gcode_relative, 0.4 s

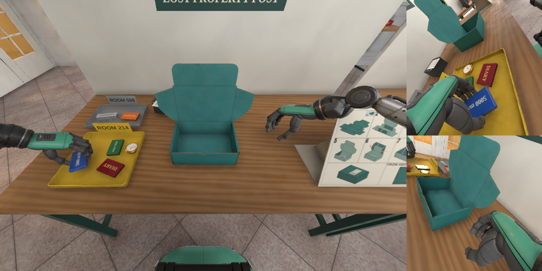R 493 -252 917, -10 24 -97, 82 58 6, 30, tips 15 24 124, 21 69 125, 4 69 125, -13 69 121, -28 72 110. L 437 468 834, 2 -2 -100, -44 90 -2, 49, tips 16 -16 124, 21 -80 125, 4 -80 125, -13 -81 122, -28 -77 109. Base. Head 0 39. Camera 148 1 1278, 68 0 -74, 0 -100 0

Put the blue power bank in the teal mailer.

T1 G91 G1 X0.0 Y0.0 Z0.0 A0.0 B0.0 C0.0 S29.6
T2 G91 G1 X20.2 Y-79.8 Z37.1 A-0.3 B0.1 C11.6 S34.3
